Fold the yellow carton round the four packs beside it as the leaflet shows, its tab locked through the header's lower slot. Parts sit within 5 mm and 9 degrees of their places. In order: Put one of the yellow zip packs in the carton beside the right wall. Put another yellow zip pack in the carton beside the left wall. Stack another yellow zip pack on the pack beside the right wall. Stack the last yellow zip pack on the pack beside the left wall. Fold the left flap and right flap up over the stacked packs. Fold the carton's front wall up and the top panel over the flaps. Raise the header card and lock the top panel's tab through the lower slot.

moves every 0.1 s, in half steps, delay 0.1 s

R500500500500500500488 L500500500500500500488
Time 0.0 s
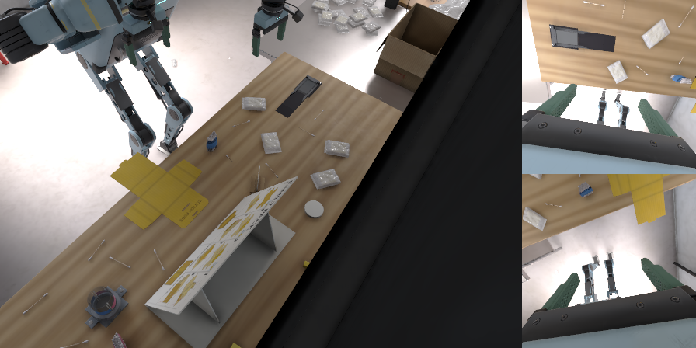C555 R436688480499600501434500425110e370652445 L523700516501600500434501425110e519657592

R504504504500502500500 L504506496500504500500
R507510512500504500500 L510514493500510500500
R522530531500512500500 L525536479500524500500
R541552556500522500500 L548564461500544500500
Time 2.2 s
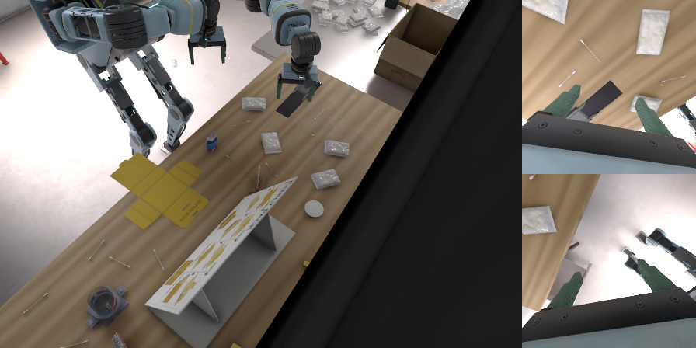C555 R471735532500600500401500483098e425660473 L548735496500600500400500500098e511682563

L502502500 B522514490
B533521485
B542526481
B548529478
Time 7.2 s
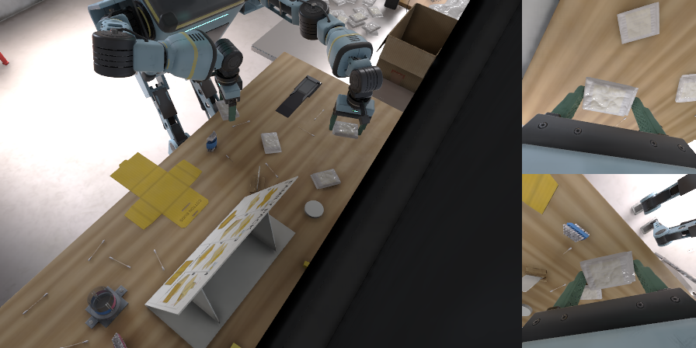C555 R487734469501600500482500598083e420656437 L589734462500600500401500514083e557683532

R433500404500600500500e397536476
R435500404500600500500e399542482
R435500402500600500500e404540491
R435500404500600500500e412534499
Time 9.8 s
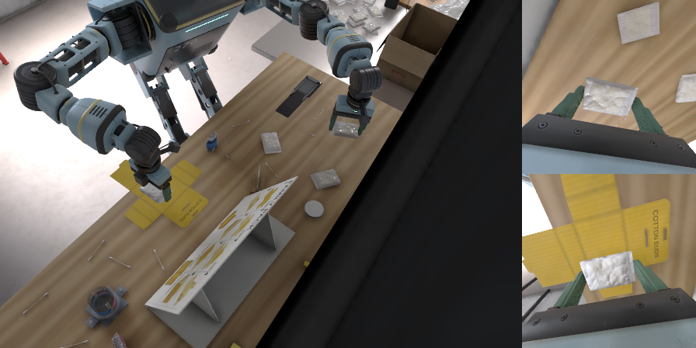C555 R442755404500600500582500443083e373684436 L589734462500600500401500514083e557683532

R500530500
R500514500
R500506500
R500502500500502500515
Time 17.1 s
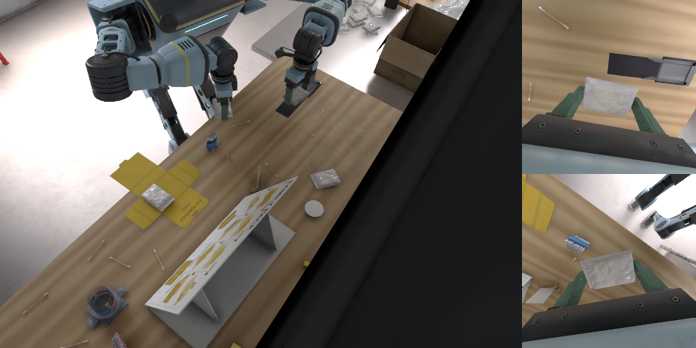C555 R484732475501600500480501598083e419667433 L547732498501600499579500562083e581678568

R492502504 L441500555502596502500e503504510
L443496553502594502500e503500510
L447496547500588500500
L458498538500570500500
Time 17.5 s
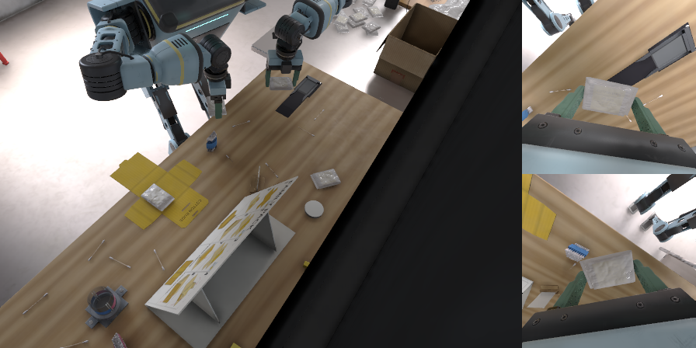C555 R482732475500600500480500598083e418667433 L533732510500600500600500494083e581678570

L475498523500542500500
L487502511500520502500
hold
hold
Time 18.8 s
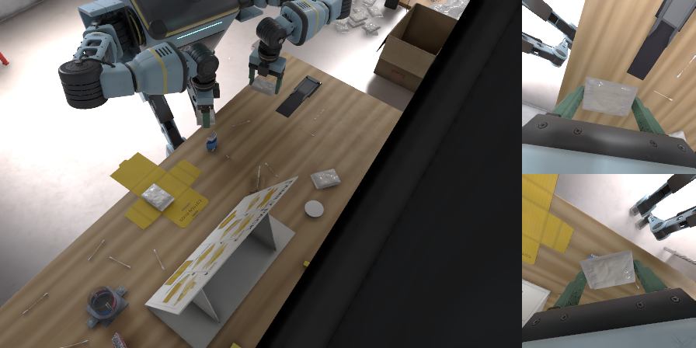C555 R471732461500600500487500599083e402667421 L520732497499600500592500460083e575679546

B518465471
B519464471
B519464471
B518466472
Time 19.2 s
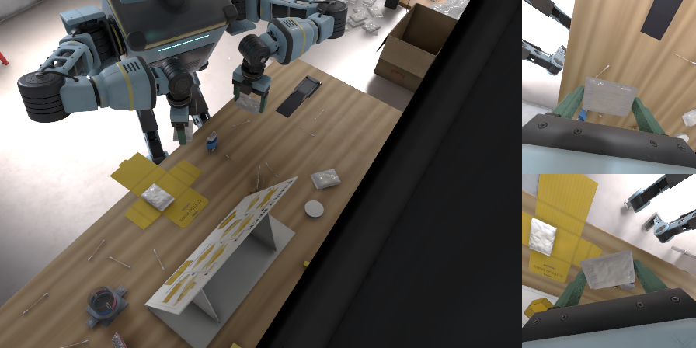C555 R455732442500600500496500600083e382667409 L506732474500600500588500452083e566679517

B516468474
B515472476
B513476479
B510480484
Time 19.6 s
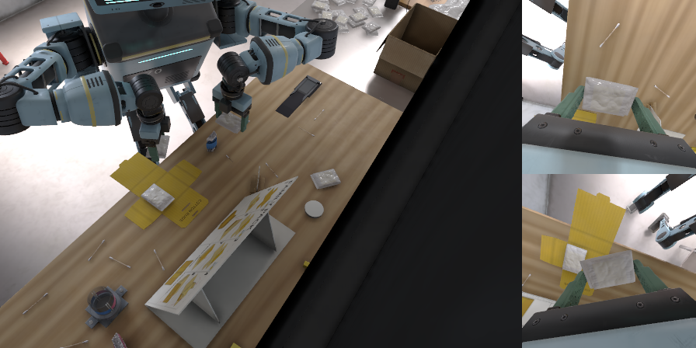C555 R439732428500600500503500600083e365667401 L493732455500600500584500446083e557679495

B507486489
B504492493
hold
hold
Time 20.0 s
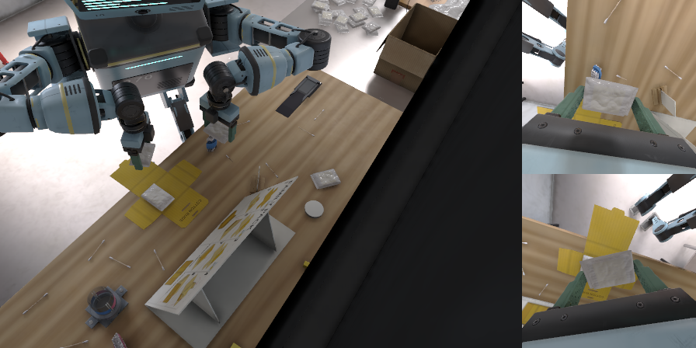C555 R432732422500600500506500600083e359667399 L487732448500600500582500443083e553679488

hold
hold
hold
R490500495 L492500494
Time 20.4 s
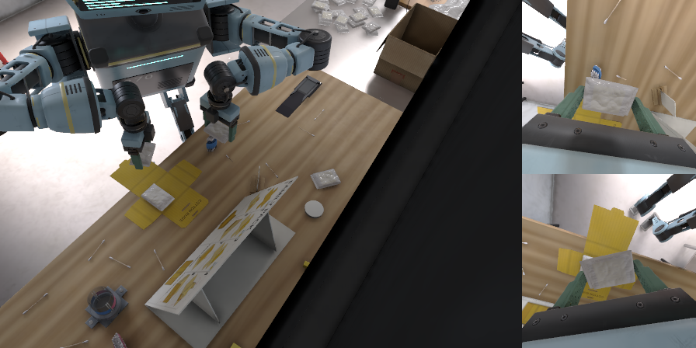C555 R433732423500600500506500600083e360667399 L487732448500600500582500443083e553679488

R477500489 L483502485
R443500473 L462502468
R412500459 L439504448
R398502454e384522531 L422504435e432496422
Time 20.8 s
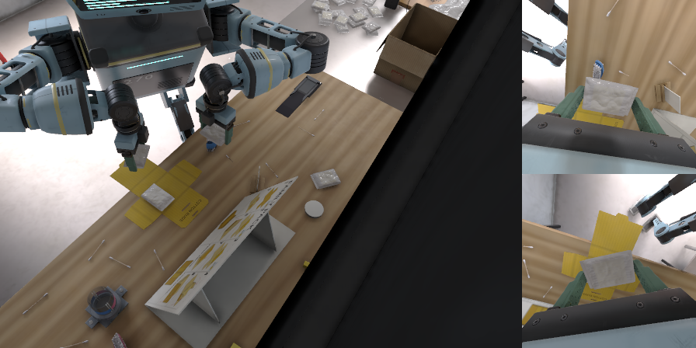C555 R424732418500600500506500600083e346670401 L481732443499600500582500443083e546679479

R402502456e394524538 L416506429e420494421
R434500468e426518530 L416506427e416498427
R467500482 L418506427e414504435
R488500493 L424506434e415504445
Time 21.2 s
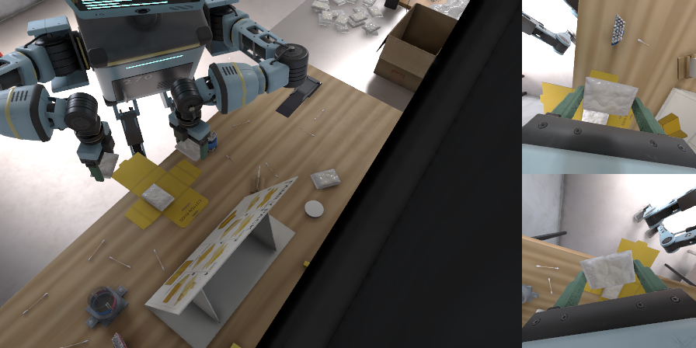C555 R407732410500600500506500600083e329674407 L463733427500600500582500443083e528679463

L433506442e424502458
L452504461
R500500500 L475502479
L492500492
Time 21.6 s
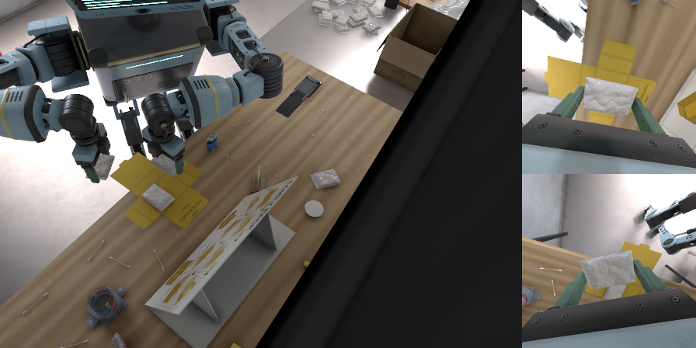C555 R406732410500600500506500600083e328674407 L450735417500600500582500443083e516679456

hold
hold
hold
hold
L502506498
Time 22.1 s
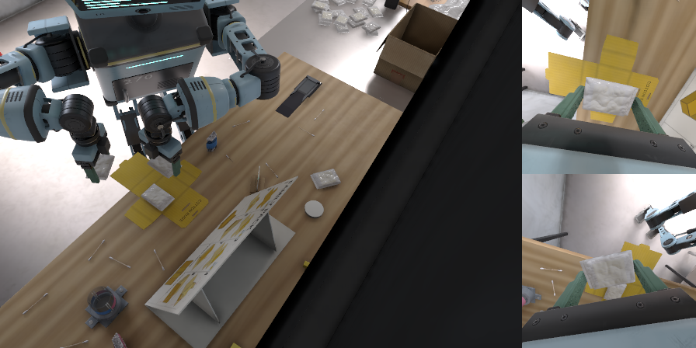C555 R406732410500600500506500600083e328674407 L450735416500600500582500443083e516679456

L502518498
L504542496
L506562494
L508576494
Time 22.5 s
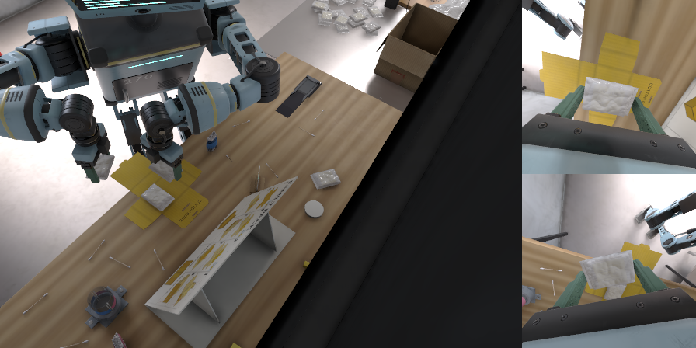C555 R406732410500600500506500600083e328674407 L451743415500600500582500443083e516684456

L506576494500498500500e502540498
L504566496e498530498
L502550498e500524500
L500530500e500514500
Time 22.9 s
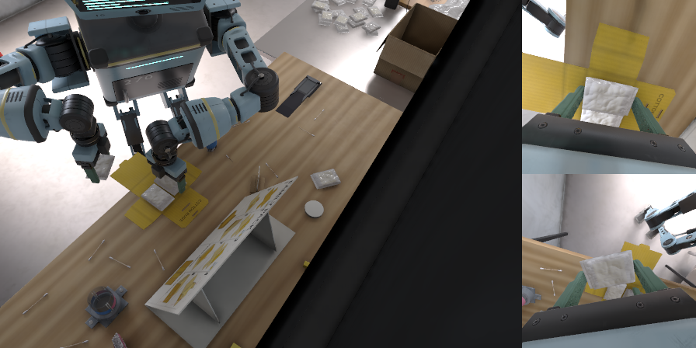C555 R406732410500600500506500600083e328674407 L452757414500600500583500444084e516691455

L502518502
L500510500
L500506500502500500514
hold
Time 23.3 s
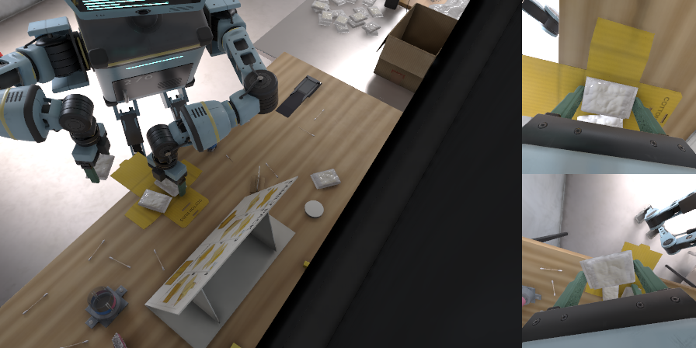C555 R406732410500600500506500600083e328674407 L452759414501600500583499444089e516693455

L500502500500500502500
L500500500
hold
hold
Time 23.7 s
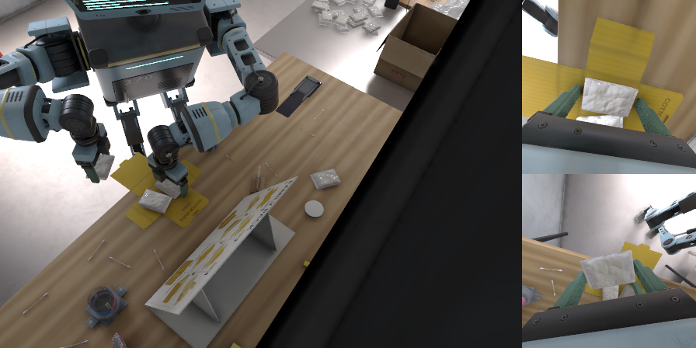C555 R406732410500600500506500600083e328674407 L452760414500600500583500444098e516693455

L500490500
L502476500500498500500
L510448501500486500500
R502500500500498500500 L520422503500470500500
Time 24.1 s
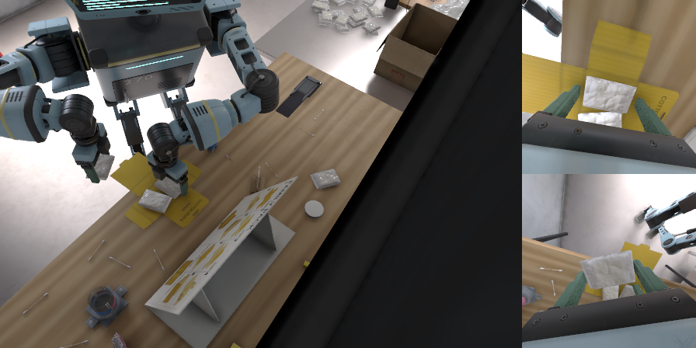C555 R406732410500600500506500600083e328674407 L453754414500600500585500447098e517690456

R510500499500492500500 L538408504500442498500e529444518
R522500495500484500500 L558408505502416498500e542440528
R553500489500462500500 L576424506502402500500e552452535
R583502485500436500500 L590448509502398500500e560466543
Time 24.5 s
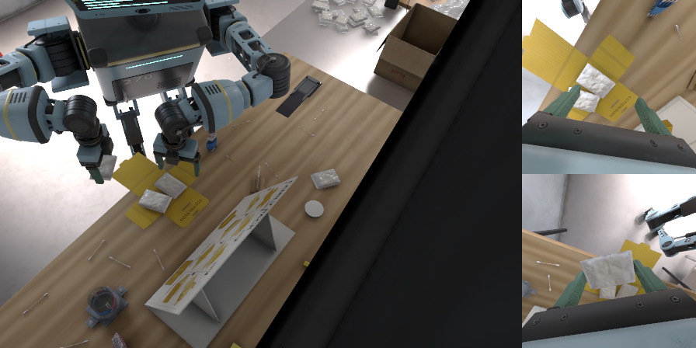C555 R412732408500600500491500600083e334673404 L465735416500600500600500502098e526679462

R603504480500420500500 L604474510502398500500e567480552
R612504476498414500500 L614494510502396500500e571492558
R605502478498418500500 L616502511502394500500e565494560
R593500481498428500500 L618502511500394498500e559492561
